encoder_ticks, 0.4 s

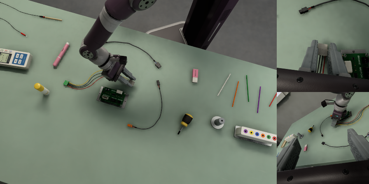R joints 1 2 85 90 -75 -77 -152, 340 18 242, 27 94 -22, 85 -34 -41, 94. L joints 7 77 26 39 144 -72 149, 445 361 40, -49 50 -72, 72 70 -1, 22. Torso joints 854. Camera 511 646 924, -9 -25 -96, -95 31 1
2055,2075,3012,3068,1194,1176,319,94,2128,2926,2340,2494,3692,1226,3741,22,854

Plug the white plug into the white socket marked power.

2054,2074,3012,3068,1194,1177,320,94,2125,2801,2400,2588,3653,1321,3645,20,854
